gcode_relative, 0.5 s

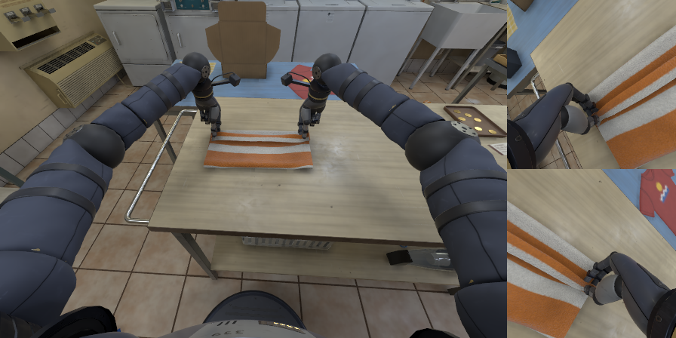R 660 -145 903, -47 0 -88, 88 0 -47, 2, tips 15 37 124, 23 53 125, 4 53 124, -10 43 56, -22 42 51. L 653 171 901, -47 0 -88, -88 0 47, 0, tips 16 -38 124, 22 -54 125, 7 -52 124, -10 -43 56, -22 -42 51. Base. Head 3 50. Camera 127 4 1337, 64 3 -77, 5 -100 0

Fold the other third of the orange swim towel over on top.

T1 G91 G1 X0.7 Y-0.2 Z1.3 A0.0 B0.0 C0.0 S0.0
T1 M100 (thumb) -0.2 -4.2 2.5
T1 M100 (index) 0.1 2.7 1.1
T1 M100 (middle) 0.6 1.7 1.6
T1 M100 (ring) 0.5 0.2 1.1
T2 G91 G1 X1.6 Y0.0 Z0.5 A-0.1 B0.2 C0.0 S0.0
T2 M100 (thumb) -0.1 4.6 2.2
T2 M100 (index) 1.2 -2.5 1.5
T2 M100 (middle) -0.2 -2.6 1.0
T2 M100 (ring) 0.2 0.2 1.3
